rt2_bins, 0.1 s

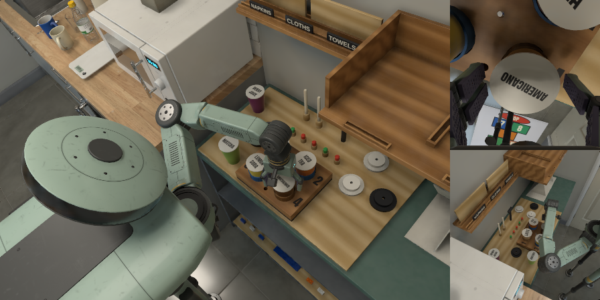R 527 -33 115, 0 0 -100, 43 -91 0, 93. Base. Camera 153 -484 1128, 27 55 -79, 72 -66 -21

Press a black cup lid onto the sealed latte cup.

0 128 128 132 128 128 128 59 128 128 128
